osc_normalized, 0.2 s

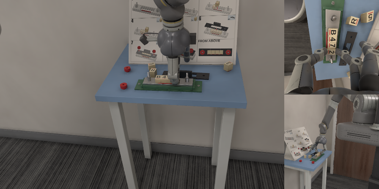R 558 -254 51, 14 3 -99, 97 21 14, 20, tips 0 -24 175, 30 94 176, 0 20 178, -30 97 176. Base. Camera -114 -489 477, 72 40 -57, 42 -90 -11

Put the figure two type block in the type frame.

[0.011, 0.002, -0.024, -0.019, 0.099, -0.001, 0.92, 0.000, 0.000, 0.000, 0.000, 0.000, 0.000, 0.000, 0.000, 0.000, 0.000, 0.000, 0.000, 0.000, 0.000, 0.000]
